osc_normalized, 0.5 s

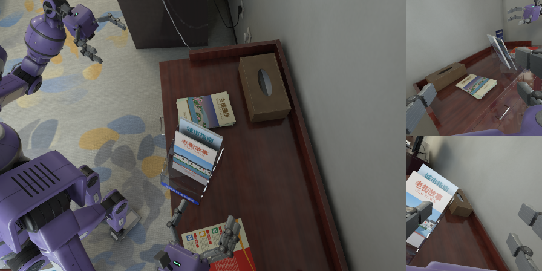R 325 -532 1109, 97 22 -7, 23 -90 37, 128. L 567 62 1064, 7 -99 -7, -100 -7 -2, 128. Camera 276 -571 1770, 27 24 -93, 61 -79 -2

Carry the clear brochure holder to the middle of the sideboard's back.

[0.004, 0.001, -0.199, 0.000, 0.000, 0.000, -1.00, -0.001, 0.001, 0.003, 0.000, 0.000, 0.000, -1.00]
